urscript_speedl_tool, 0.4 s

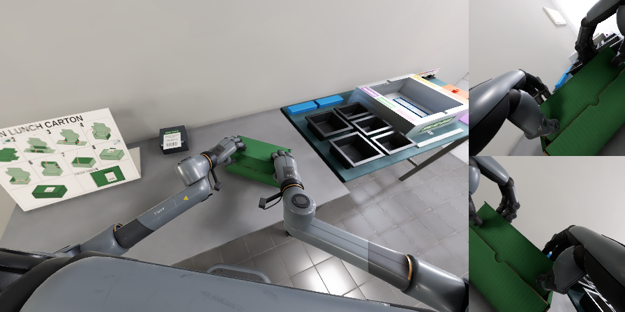R 153 522 358, 2 80 59, 1 -59 80, 38, tips 17 22 123, 26 78 125, 6 74 124, -15 71 121. L 10 524 416, 38 81 44, -54 58 -61, 41, tips 18 -20 123, 26 -79 124, 6 -76 124, -15 -73 121. Base. Head 8 52. Camera 1445, 0 79 61, 100 0 0

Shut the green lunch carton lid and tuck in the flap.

speedl(in_tool([-0.002, -0.005, -0.012, 0.59, 0.00, -0.01]), a=5) # right
rq_move(116) # right
set_thumb([0.000, -0.025, 0.000]) # right
set_index([0.003, 0.024, 0.001]) # right
set_middle([0.000, 0.023, 0.000]) # right
set_ring([-0.003, 0.029, 0.000]) # right
speedl(in_tool([-0.003, 0.005, -0.012, -0.60, 0.01, 0.01]), a=5) # left
rq_move(106) # left
set_thumb([0.000, 0.026, 0.000]) # left
set_index([0.003, -0.023, -0.001]) # left
set_middle([0.000, -0.024, 0.000]) # left
set_ring([-0.003, -0.026, 0.000]) # left
set_base([0.000, 0.000, 0.000])
set_head([0.00, 0.00])
